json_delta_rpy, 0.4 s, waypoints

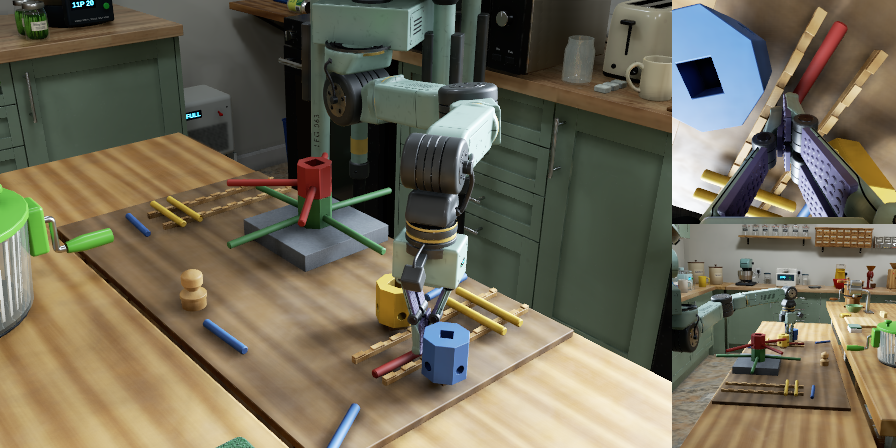R 809 319 40, 0 0 -100, -1 -100 0, 0. Base. Camera 1666 547 621, -84 -35 -43, -38 92 -1

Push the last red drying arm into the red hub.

{"arm": {"position": {"x": -6.6, "y": -11.1, "z": -3.1}, "rotation": {"roll": -0.1, "pitch": 0.2, "yaw": 0.0}}}
